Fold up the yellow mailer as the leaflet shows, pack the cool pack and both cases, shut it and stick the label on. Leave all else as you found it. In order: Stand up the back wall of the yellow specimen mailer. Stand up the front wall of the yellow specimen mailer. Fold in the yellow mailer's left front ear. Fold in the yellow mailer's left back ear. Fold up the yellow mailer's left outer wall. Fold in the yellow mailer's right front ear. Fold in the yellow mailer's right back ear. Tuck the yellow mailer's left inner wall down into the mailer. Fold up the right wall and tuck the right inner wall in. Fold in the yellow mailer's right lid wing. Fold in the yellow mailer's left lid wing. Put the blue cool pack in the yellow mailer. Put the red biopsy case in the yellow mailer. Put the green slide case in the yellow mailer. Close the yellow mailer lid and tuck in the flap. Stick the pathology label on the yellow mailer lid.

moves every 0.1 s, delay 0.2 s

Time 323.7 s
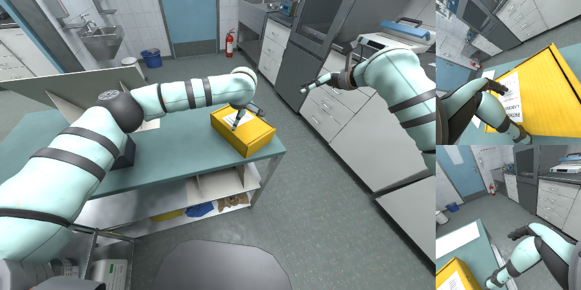C551 R573571367426561527552528581081t512490603i517585605m504589605e614566270 L517597356482598495464489407081t512510603i518410604m503410605e444551312

L499502499
L500496501m501499501
L503491503
L509492506
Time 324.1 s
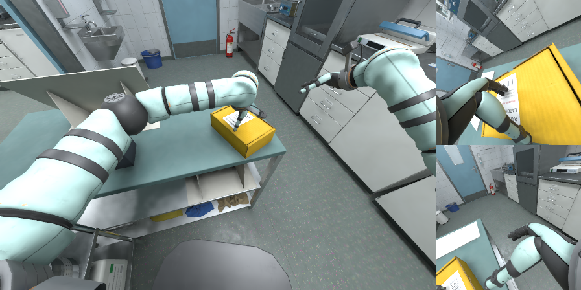C551 R573570367426561527552528580081t512490603i517585605m504589605e614566270 L518599357482598496464490407081t512510603i518410604m503411605e446552313

L513497508
L510504506
L504509503
L500507501
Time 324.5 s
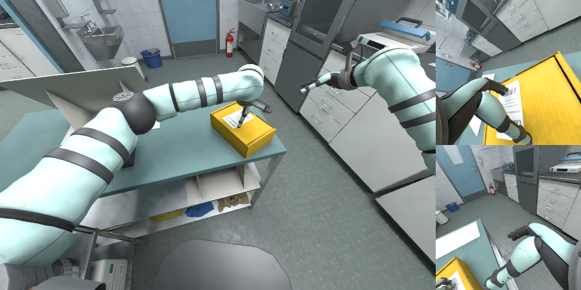C551 R573571367426561527552528580081t512490603i517585605m504589605e614566270 L523597360482598495464489408081t512510603i518410604m504410605e451551311

L498503499m500499500
L498496499
L498486498
L494469488
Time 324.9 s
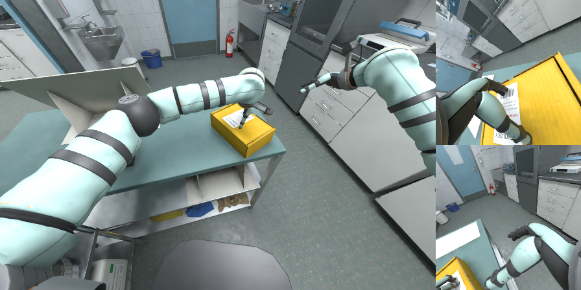C551 R573570367426561527552528580081t512490603i517586605m504589605e614566270 L524599361482598496464490407081t512510603i518410604m504410605e454553312

L488456474
L482456458
L478463447
L476466442
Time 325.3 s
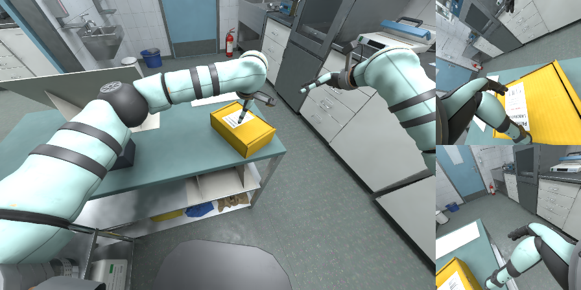C552 R573571367425561527552528580081t512490603i517586605m504589605e614566269 L520585353483598496464490407081t512510603i518410604m504410605e448546312

L478469446499500500500
L486481467
L494493488
L498498497
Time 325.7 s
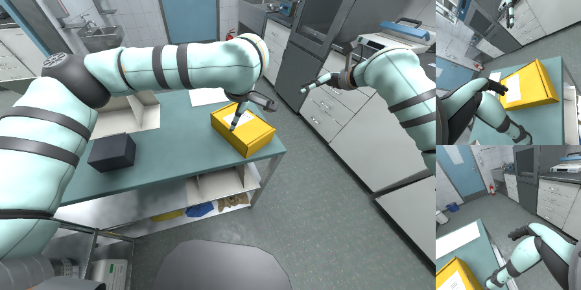C551 R573570367426561527552528580081t512490603i517586605m504589605e615566270 L512572331484599497463491407081t512510603i518410604m504410605e436533311

hold
hold
hold
R498497497
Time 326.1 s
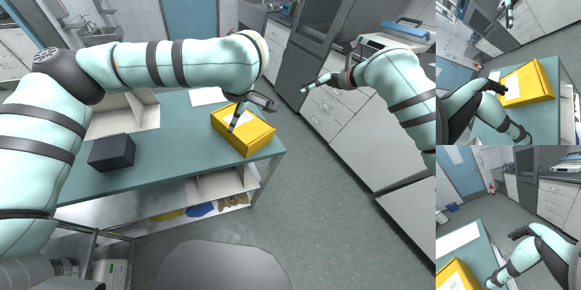C551 R573571367426561527552528580081t512490603i517586605m504589605e614566270 L511572330483598495463489408081t512510603i518410604m504410605e435531311

R498497497 L499498498
R498498498 L499498499
hold
hold
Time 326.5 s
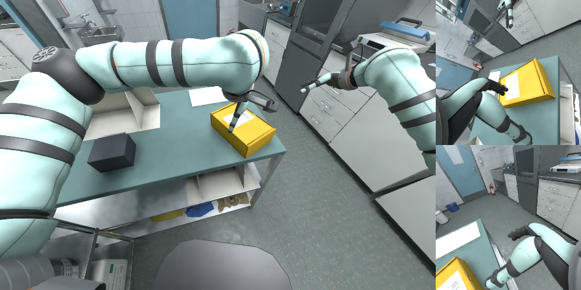C551 R573570367426561527552528580081t512490603i517587605m504589605e615566270 L511571329483598495463489408081t512510603i518410604m504410605e435531311

hold
hold
hold
hold
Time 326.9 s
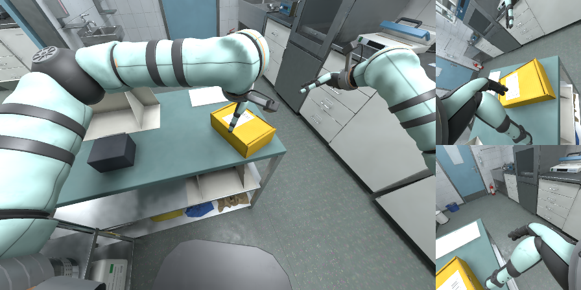C551 R573570367426561527552528580081t512490603i517587605m504589605e615566270 L511571330483598495463489408081t512510603i518410604m504410605e435531311

hold
hold
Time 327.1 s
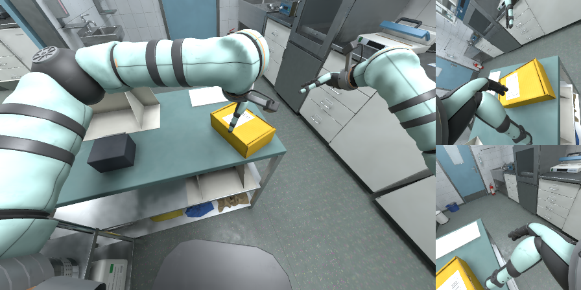C551 R573570367426561527552528580081t512490603i517587605m504589605e615566270 L511571330483598495463489408081t512510603i518410604m504410605e435531311

hold
hold
hold
hold
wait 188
done
